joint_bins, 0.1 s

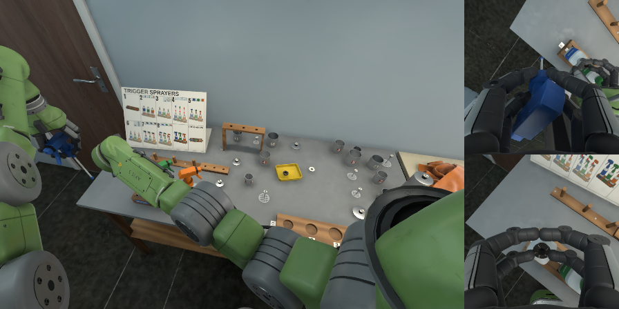R joints -33 37 44 13 141 74 -77, 712 130 196, 57 4 -82, 7 -100 1, 0, tips 18 -9 126, 18 5 124, -18 16 129, -18 -18 130. L joints 6 71 29 4 47 -130 136, 705 269 344, 0 0 -100, 9 -100 0, 11, tips 18 13 145, 18 -13 146, -18 -13 146, -18 14 146. Torso joints 768. Base. Head -22 48. Camera 110 -27 813, 62 -25 -74, -37 -93 0

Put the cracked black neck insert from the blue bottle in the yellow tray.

131 129 128 128 129 128 125 0 128 128 128 128 128 128 128 128 128 128 128 128 128 128 128 128 128 128 128 0 128 128 128 129 129 127 128 128 128 128 128 128 128 128 128 128 128 128
